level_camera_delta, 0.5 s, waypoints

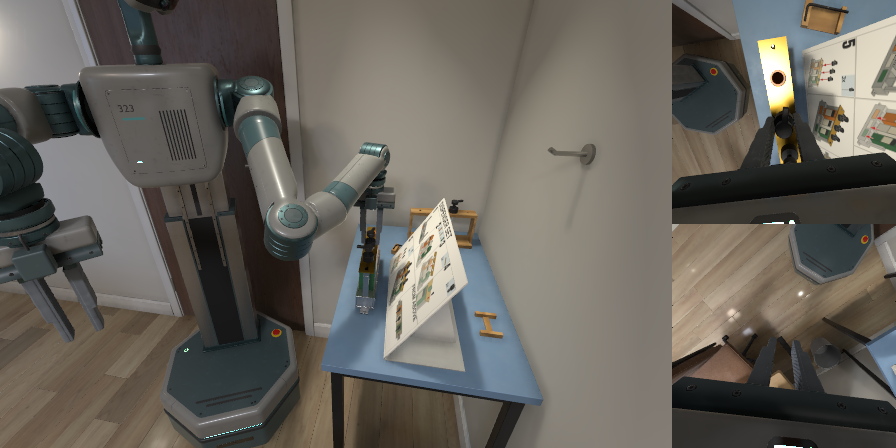R -397 364 347, 0 100 0, 82 -1 57, 26. L 99 505 819, 1 100 0, 98 -1 -18, 32. Base. Camera 1431, -1 48 88, 100 1 0

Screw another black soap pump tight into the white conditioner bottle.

R500500500 L500500500500500500540 B500500500
